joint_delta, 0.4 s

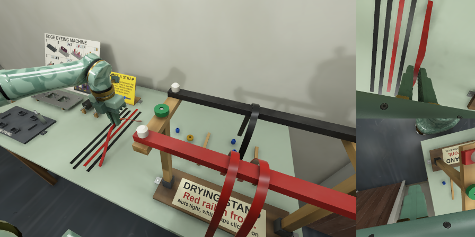R joints 145 70 -100 128 -108 136 11, 324 -300 1161, 1 -1 -100, 1 100 -1, 0. L joints 91 71 -89 101 -125 100 -2, 467 411 920, 1 0 -100, -1 -100 0, 10. Torso joints 299. Base. Head 22 43. Camera 158 31 1339, 67 27 -69, 37 -93 0

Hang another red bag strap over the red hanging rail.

R499500500501500499501500 L624491522536496667462490 B500500500
